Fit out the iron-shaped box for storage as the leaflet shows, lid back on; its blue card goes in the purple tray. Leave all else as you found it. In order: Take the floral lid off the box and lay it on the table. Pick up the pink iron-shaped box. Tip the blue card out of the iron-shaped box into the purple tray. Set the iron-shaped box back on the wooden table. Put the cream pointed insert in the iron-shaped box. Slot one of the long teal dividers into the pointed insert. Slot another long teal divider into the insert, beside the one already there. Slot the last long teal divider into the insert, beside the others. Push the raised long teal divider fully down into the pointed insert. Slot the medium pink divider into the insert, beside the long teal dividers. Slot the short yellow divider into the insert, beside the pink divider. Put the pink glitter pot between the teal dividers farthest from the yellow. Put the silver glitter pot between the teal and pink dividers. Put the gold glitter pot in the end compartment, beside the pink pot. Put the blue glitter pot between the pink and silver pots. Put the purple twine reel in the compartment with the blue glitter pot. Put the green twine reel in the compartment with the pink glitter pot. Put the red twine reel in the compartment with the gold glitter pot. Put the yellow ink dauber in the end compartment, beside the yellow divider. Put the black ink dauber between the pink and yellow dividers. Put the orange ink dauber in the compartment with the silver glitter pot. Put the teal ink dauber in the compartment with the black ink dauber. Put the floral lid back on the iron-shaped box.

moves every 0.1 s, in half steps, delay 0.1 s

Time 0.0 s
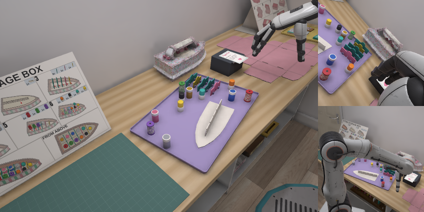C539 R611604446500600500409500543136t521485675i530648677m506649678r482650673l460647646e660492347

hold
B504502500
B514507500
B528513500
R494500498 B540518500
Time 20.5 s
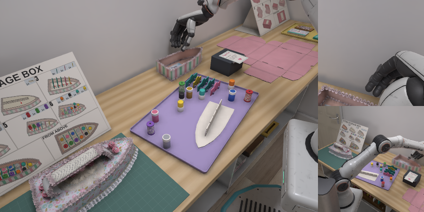C539 R519619513464588470437501578045t521533677i530599678m506599678r483600673l461604655e595531414

R501514513
R499504502502502501500
hold
Rm499502501
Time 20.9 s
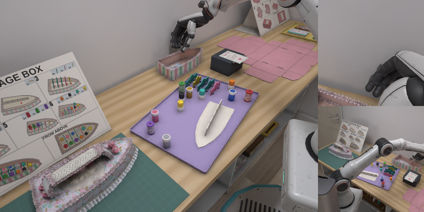C539 R519622516462587470438500579044t521533677i530599678m506598677r483600673l461604655e596537417

Rt500503500i500499501m499499501r500497500l500498500
R498510499t500505500i500497500m500496500r500495500l500495500
R498524496t500505500i500496500m500495500r500495500
R498536496t500505500i500494500m500494500r500495500l500495500
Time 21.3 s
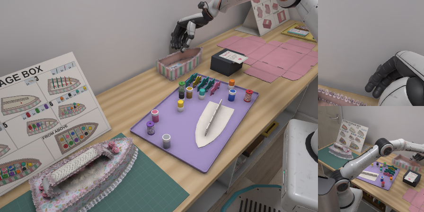C539 R519624517462588470439500579038t522537677i530597678m506596678r483597673l461600655e595537418

R499540497t500504500m500495500r500495500l500495500
R499536497t500504500i500495500m500495500r500495500l500494500
R499528497t500504500i500494500m500495500r500495500l500494500
R499512497t500504500i500494500m500495500r500495500l500494500
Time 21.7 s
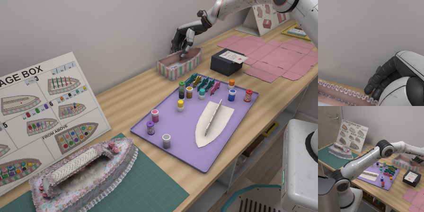C539 R519632517462587470438500579027t522542677i530591678m506589678r483591673l460594656e595541419

Rt500504500i500495500m500495500r500495500l500494500
Rt500504500i500494500m500494500r500495500l501494500
R501498498t499504500i500494500m500495500r500495500l501494500
Rt499504500i500494500m500494500r500495500l500494500
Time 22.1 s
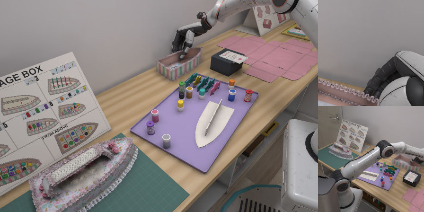C539 R519633517462587470439500579015t522546677i530584678m506582678r483584673l461586656e595542420

Rt500505500i500494500m500494500r500495500l500494499
Rt500505500i500494500m500494500r500495500l500494499
Rt500505500i500494500m500495500r500495500l500495500
Rt500505500r500495500
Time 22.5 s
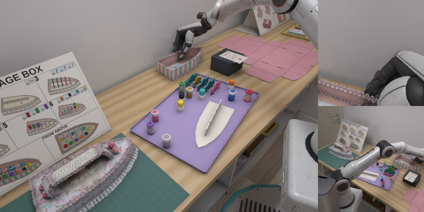C539 R519633517462587470439500579003t521552677i530576679m506575678r483578673l461579655e595542420

Rt500504499i500497499m500499499r500493500l500496500
Rt501511496i500494497m500497498l500496500
Rt502517493i499490495m500496497
Rt502518493m501495497
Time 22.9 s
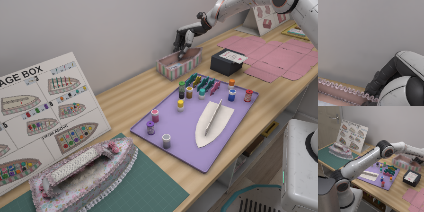C539 R519634517462587470439500579000t522554676i530575678m505574678r483571673l460574655e595542420

R500496496t502518494i499489496m501494498r500499500
Rr500497499
hold
R499496497
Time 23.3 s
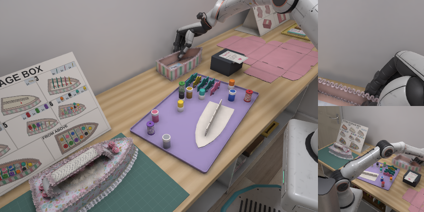C539 R519634516462588470439500579000t522554676i530575678m506573678r482570673l461573655e595542420

hold
hold
R502476497
R502454497
R501428498
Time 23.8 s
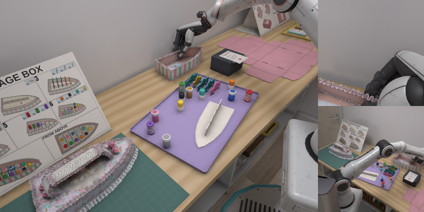C539 R518630516462587470439500579000t522554676i530575678m506573678r482569673l461573655e595541419

R500414493501500498500
R495402478503494495500
R491406456508488488500
R483420431511482483500
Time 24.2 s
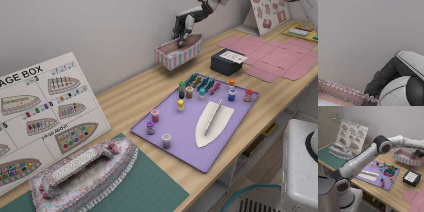C539 R518612514465589472437500577000t522554676i530575678m506573678r482569673l461573655e595532415

R477436414514476478500
R477450407515474477500
R477454404517474478500
R478460405517474478500
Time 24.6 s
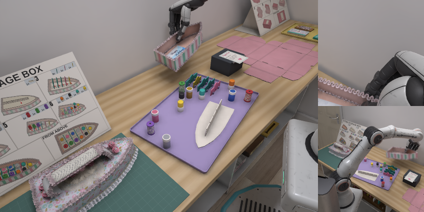C539 R514600496483596479425501566000t522554676i530575678m506573678r482569673l461573655e593517400

R477462404519472479500
R478464405520472480500
R478466402519474481500
R479468403519474481500
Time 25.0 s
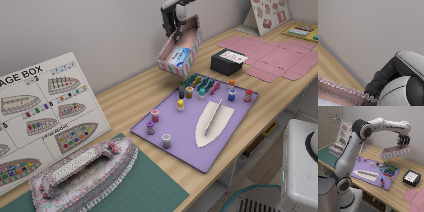C539 R510592477500600493414503551000t522554676i530575678m506573678r482569673l461573655e593505384

R479470403521474483500
R481472404521474485500
R482476403523474486500
R482478403525474487500
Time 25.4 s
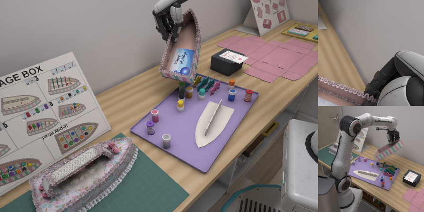C539 R507586457511599512407506535000t522554676i530575678m506573678r482569672l461573655e597497368

R484478404524476489500
R484480404523476491500
R484484404523476491500
R484486404524474492500
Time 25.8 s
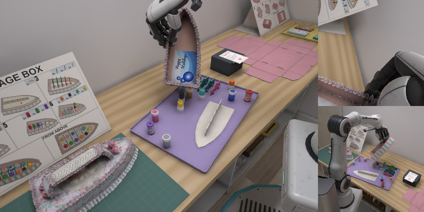C539 R503582437514593534402508519000t522554676i530575678m506573678r482569672l461573655e605493353

R484488406525474495500
R485490405525476495500
R487494406524476496500
R487498406525476497500
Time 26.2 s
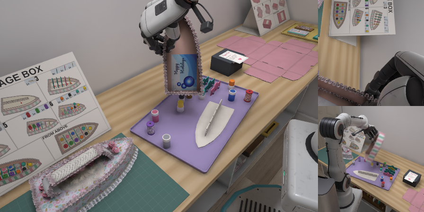C539 R499579418509583555400510502000t522554676i530575678m506573678r482569672l461573655e615492344

R489506410524476499500
R490522417522478500500t500518494i499489496m500496498
R491536432519482500500
R496542459512488500500
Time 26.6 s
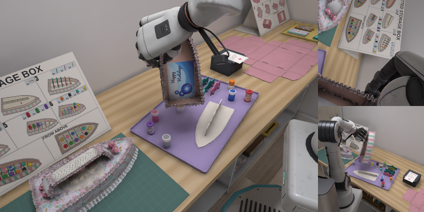C539 R496581400498571571401511487000t522554676i530575678m506573678r483568672l461573655e623492341

R498540484
R500524500
hold
hold
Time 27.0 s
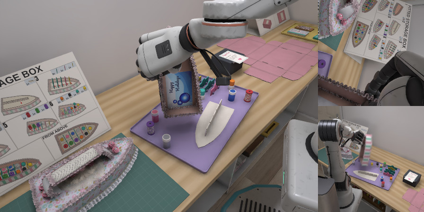C539 R495588396496568573402511484000t522554676i530575678m506573678r483568672l461573655e621492342

hold
hold
R503500502
R502500504
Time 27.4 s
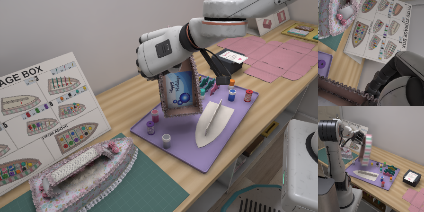C539 R495588396495568573402511484000t522554676i530575678m506573678r483568672l461573655e621492342

R502500504
hold
hold
hold
R505518496503498499500
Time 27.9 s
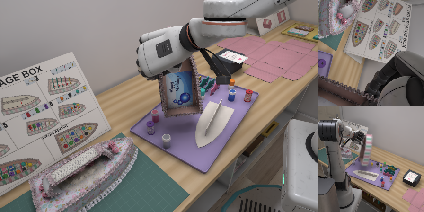C539 R495588397496568573402511484000t522554676i530575678m506573678r483568672l461573655e621492342

R505538492508496498500
R506544483514496500500
R506540473521496501500
R507532467524496504500
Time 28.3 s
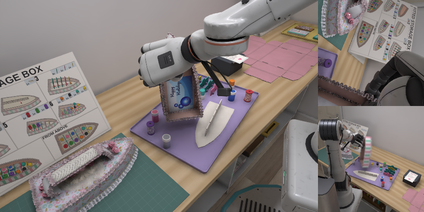C539 R496594395494564577402512483000t522554676i530575678m506573678r483568672l461573655e619492342

R506520468524494504500
R506516468523494501500
R506514468523496501500
R505512470522496502500
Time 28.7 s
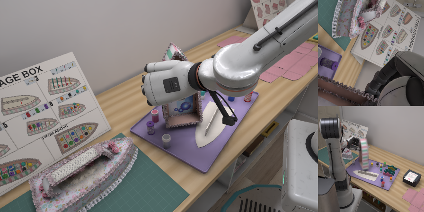C539 R497599388490549587403513481000t522554676i530575678m506573678r483568672l461573655e614492343

R506512473521496501500
R505512477519496500500
R505510482516496501500
R504504491
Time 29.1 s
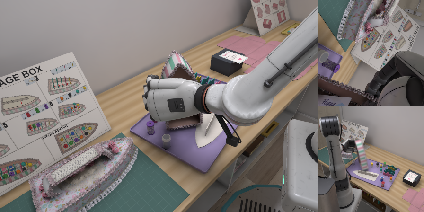C539 R498601382486535593403514480000t522554676i530575679m506573678r483568672l461573655e606492341

hold
hold
hold
hold
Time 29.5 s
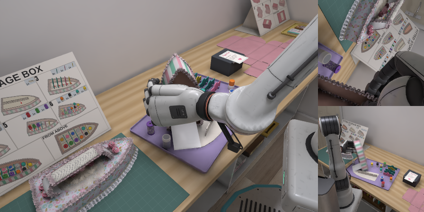C539 R498601381485531594403514480000t522554676i530575679m506573678r483568672l461573655e604492341

Rt499517494i499487495
hold
hold
R500488507503500499500
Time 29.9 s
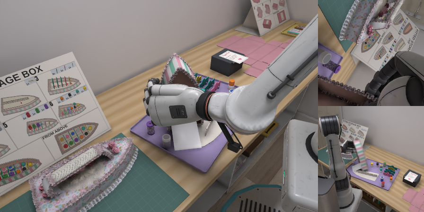C539 R498601381485532594403514480000t522554676i531575679m506573678r483568672l461573655e604492341

R499476516504500500500
R498466525506500502500
R499460528506500502500
R498458529507500500500
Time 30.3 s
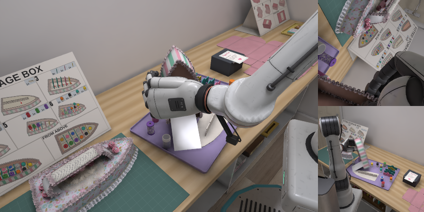C539 R497596385485528595403514480000t522554676i531575679m506573678r483568672l461573655e607492341

R499458528507500500500
R501454520
R505452515498504499500
R505454532488510497500
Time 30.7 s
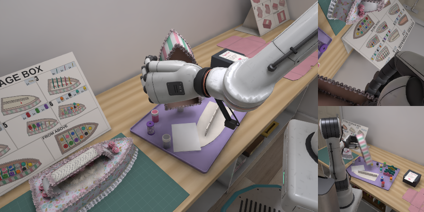C539 R497586390485525596403515481000t522554676i531575679m506573678r483568672l461573655e614492343

R507462555479516496500
R510472569472520496500
R511482574469522497500
R511490574469522499500
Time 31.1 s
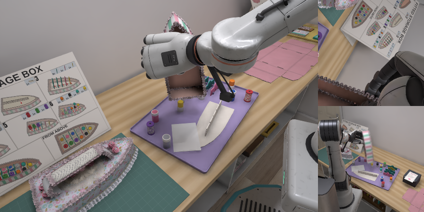C539 R499580402499542591402516491000t522554676i531575679m506573678r483568672l461573655e621492343

R511496574469522499500
R512498577468522501500
R513500580470522502500
R514500578471522505500
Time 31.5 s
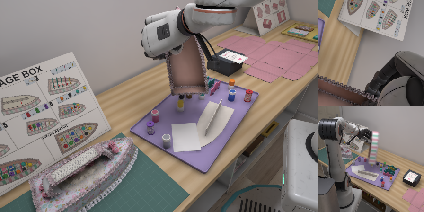C539 R502581418513562578401516504000t522554676i531575679m506573678r483568672l461573655e618492342

R514502578470522506500
R515504579470522506500
R517506580470522506500
R517508580471522508500
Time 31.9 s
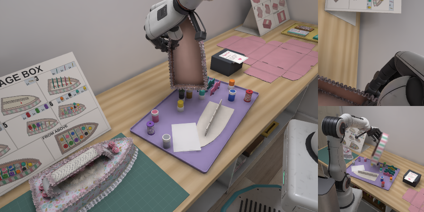C539 R505583434523579558403515517000t522554676i531575678m506573678r483568672l461573655e610492346

R515510579472522510500
R517512580472522510500
R517512580474522511500
R520512580474522514500
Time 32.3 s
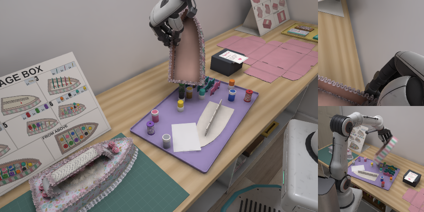C539 R508587450524591534406514530000t522554676i531575678m506573678r483568672l461573655e601494356

R520514580473522516500
R520516580474522514500
R521518578476522515500
R521520578476522518500
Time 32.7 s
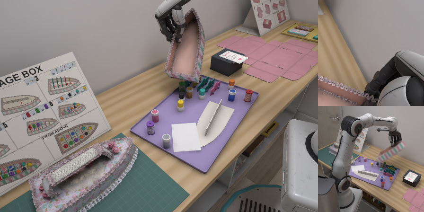C539 R512591467518598510410512543000t522554676i531575678m506573678r483568672l461573655e595499370

R524522577478522519500
R524524577477522521500m500496498r500498499
R522524576477524521500
R523524575479524522500
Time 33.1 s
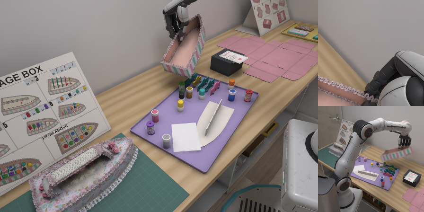C539 R515596483504599489417509555000t522554676i531575678m506573678r482568672l461573655e593506385

R523526575480522523500
R523528572482522524500
R523534572482522524500
R523536567485522523500
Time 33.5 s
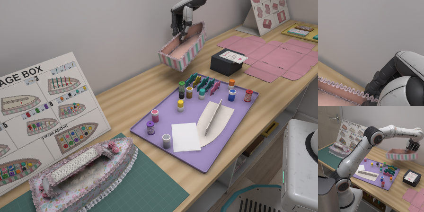C539 R519602499484595474426506567000t522554676i531575678m505573678r482568672l461573655e594517401

R521540564486522522500
R517546554489518521500
R513550542491514518500
R510550525495510511500
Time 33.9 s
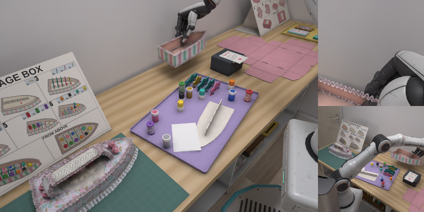C539 R522612512465588467435503576000t522554676i531575678m505573678r482568672l461573655e596530413

R503546507500506504500
R499544497
R499544497
R499544497
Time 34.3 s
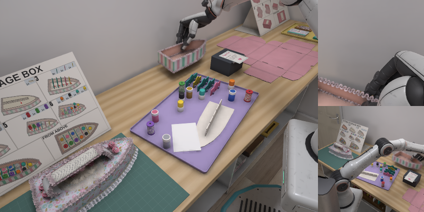C539 R522622515461586467438502578000t522554676i531574678m505573678r482568672l461573655e597536417

R500542496
R500538496
R501532498
R501518498
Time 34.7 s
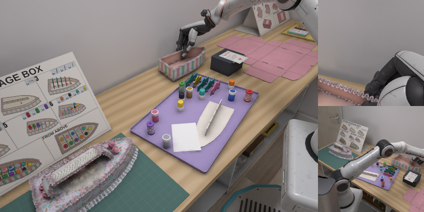C539 R522632515461586467438502578000t522554676i531574678m505573678r482568672l461573655e597540419

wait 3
Rt499513496i498490496m500498499
Rt500504499i499497499m500499500r500499500
Rt500499500i500501500m500501500r500501500l500501500
Rt500499500i501502500r500502500l500502500
Rt500499500i501502500m500502500r500503500l500503500
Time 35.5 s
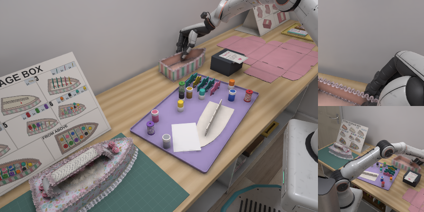C539 R522634515461586468438502578000t522552677i530575678m505573678r482568672l461573655e596541420

Rt500498500i500502500m500503500r500503500l500503500
Rt500495500i500507500m500508500r500507500l500507500
Rt500489500i500514501m500513500r500517501l500512500
Rt500489500i500515500m500513500r500514500l500515500
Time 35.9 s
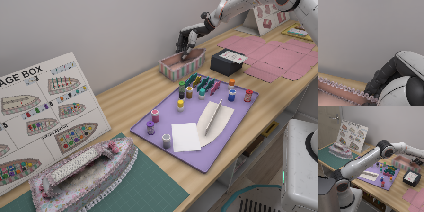C539 R522634515461586467438502578007t522550677i530578678m505577678r482572672l461577655e596541420

Rt500493500i499509500m500510500r501510500l501511500
Rt500499500r500508500l500509500
hold
hold
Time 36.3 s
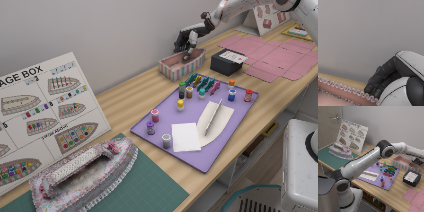C539 R522634515461586467438502578030t522540677i530592678m505591678r483588672l461593655e596541420

hold
R499494497
R499482497
R500466496
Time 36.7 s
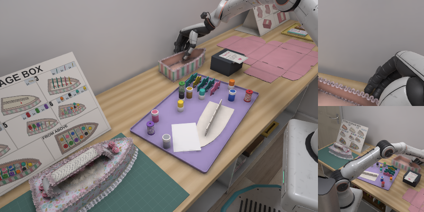C539 R522634515461586467438502578030t522541677i529592678m505592678r482592673l461596655e596541420

R503446492
R503434488
R505434474
R506446466
